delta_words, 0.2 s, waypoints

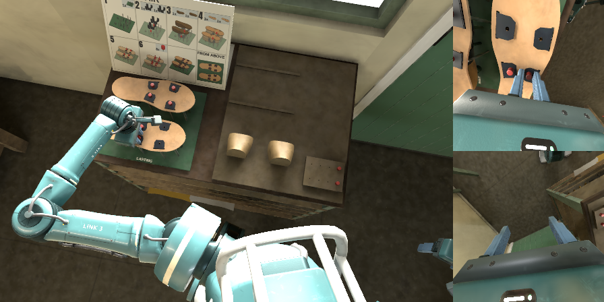R 560 913 -44, 1 100 -1, -88 1 48, 80. L -272 986 309, 0 100 0, -19 0 -98, 19. Base. Camera 1951, 0 97 26, 100 0 0

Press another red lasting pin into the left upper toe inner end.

R right 0 L right 3 up 17 tipaway 0 open 2 B500500500
